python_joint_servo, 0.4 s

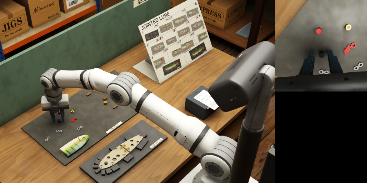R joints -11 67 47 0 67 52, 782 140 29, -1 -1 -100, -65 -76 1, 28. Torso joints 471. Base. Camera -351 843 1312, 52 -55 -66, -73 -69 0
arm.servo_j([-0.193, 1.164, 0.812, -0.005, 1.174, 0.901])
arm.gripper.move(0.028)
torso.move(0.471)
base.move(0.000, 0.000, 0.000)

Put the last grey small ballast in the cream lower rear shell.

arm.servo_j([-0.193, 1.166, 0.809, -0.005, 1.176, 0.902])
arm.gripper.move(0.008)
